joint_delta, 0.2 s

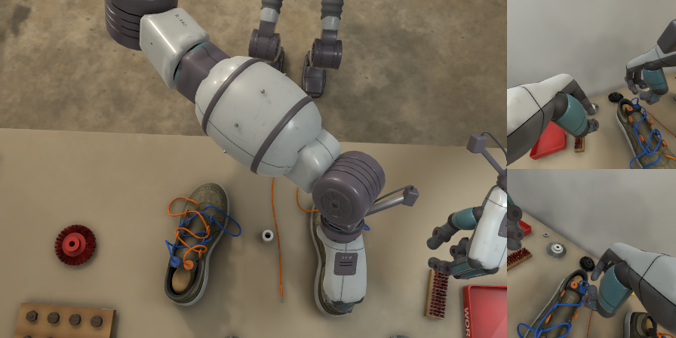R joints 149 9 -102 71 -97 69 -122, 919 139 170, -4 -1 -100, 99 11 -4, 3, tips 24 41 133, 27 75 136, 9 55 92. L joints 144 64 -92 101 80 -55 55, 857 303 206, 18 -36 -92, -98 -11 -14, 3, tips 22 -41 153, 24 -75 155, 9 -54 92. Torso joints 241. Base. Camera 980 5 1023, -27 -6 -96, -16 99 -1

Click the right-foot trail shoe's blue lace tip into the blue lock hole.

R496501498504495496505501t500499500i500500500m500500500 L500500500500500500500499t500500500i500500500m500500500 B500500500
